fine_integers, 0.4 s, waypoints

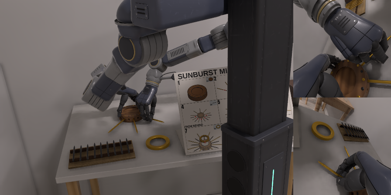R 470 -22 821, -2 0 -100, -35 94 0, 3, tips 15 38 125, 24 56 125, 7 56 126, -10 43 56, -22 42 51. L 574 11 831, 0 -1 -100, -13 99 -1, 96, tips 15 19 119, 21 -110 122, 4 -109 124, -12 -103 122, -28 -102 104. Base. Camera -626 634 1479, 79 -47 -40, -54 -84 -9
47005,-2227,82131,5537,-30758,-32,258,1462,3828,12466,2389,5605,12529,662,5567,12553,-972,4257,5587,-2172,4152,5108,57386,1092,83075,2014,-31338,87,9600,1474,1853,11935,2074,-11040,12222,380,-10916,12428,-1231,-10339,12224,-2832,-10209,10358,0,0,0

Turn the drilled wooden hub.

46984,-2240,82142,5536,-30763,-27,1022,1458,3437,12472,2289,5905,12529,662,5867,12553,-981,4276,5553,-2094,4078,5193,57366,1173,82929,2052,-31330,-33,9600,1225,971,12167,1989,-9857,12611,460,-10198,12483,-1142,-9992,12302,-2830,-10211,10369,27,-15,-1
